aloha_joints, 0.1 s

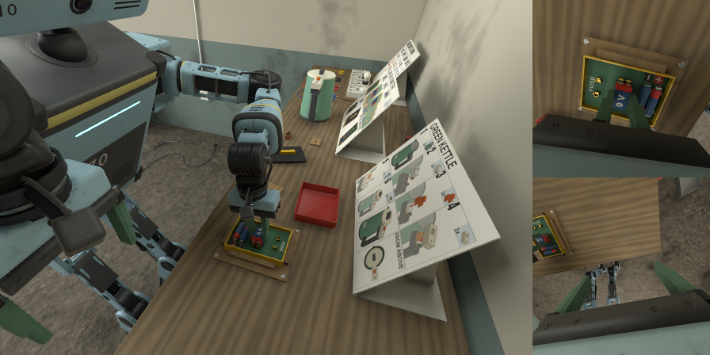R joints 139 62 -83 122 -66 106 -116, 381 -281 286, 1 1 -100, 0 -100 -1, 110. L joints 111 20 -94 103 75 -80 -7, 481 27 50, 15 -6 -99, -99 1 -15, 25. Torso joints 408. Base. Camera 611 -370 560, -22 75 -63, 95 31 4
[1.934, 0.357, -1.647, 1.798, 1.311, -1.403, -0.116, 0.23, 2.427, 1.085, -1.441, 2.133, -1.152, 1.857, -2.019, 1.00, 0.408, 0.000, 0.000, 0.000]

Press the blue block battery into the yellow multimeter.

[1.929, 0.324, -1.640, 1.718, 1.390, -1.444, -0.174, 0.00, 2.426, 1.084, -1.441, 2.131, -1.152, 1.857, -2.020, 1.00, 0.408, 0.000, 0.000, 0.000]
